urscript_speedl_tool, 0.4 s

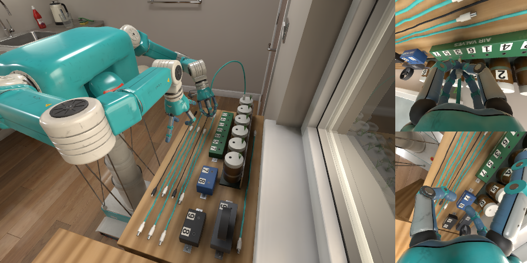R -71 443 560, 11 98 16, 87 -2 -48, 26, tips 0 -20 111, 96 0 108, 0 20 111, -94 0 111. L 43 550 756, 27 87 -41, -11 45 89, 7, tips 0 6 122, 10 0 122, 0 -15 123, -9 0 122. Base. Camera 672, -2 66 75, 100 4 0

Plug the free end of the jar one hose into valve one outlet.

speedl(in_tool([-0.210, -0.053, 0.013, -0.12, -0.25, -0.32]), a=5) # right
rq_move(203) # right
set_thumb([0.000, 0.000, 0.000]) # right
set_index([0.000, 0.000, 0.000]) # right
set_middle([0.000, 0.000, 0.000]) # right
set_ring([0.000, 0.000, 0.000]) # right
speedl(in_tool([-0.085, 0.072, -0.006, -0.45, -0.21, -0.29]), a=5) # left
rq_move(255) # left
set_thumb([0.000, 0.003, 0.001]) # left
set_index([0.000, 0.000, 0.000]) # left
set_middle([0.000, 0.000, 0.000]) # left
set_ring([0.000, 0.000, 0.000]) # left
set_base([0.000, 0.000, 0.000])
